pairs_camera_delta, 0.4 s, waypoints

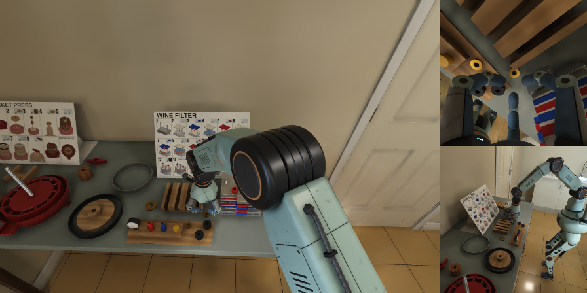R -54 233 771, 1 78 63, 93 -24 29, 31, tips 0 -23 133, 21 12 133, -20 12 133. Base. Head 1 40. Camera 1567, 0 -77 -64

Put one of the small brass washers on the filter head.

position x=+2 y=+37 z=+30 rotation rx=+0.8 ry=-0.1 rz=+0.3 grip=-1 index index_x=+0 index_y=+0 index_z=+0 middle middle_x=+0 middle_y=+0 middle_z=+0 | base forward=+0 left=+0 turn_left=+0.0 | head pan=-0.1 tilt=+0.0
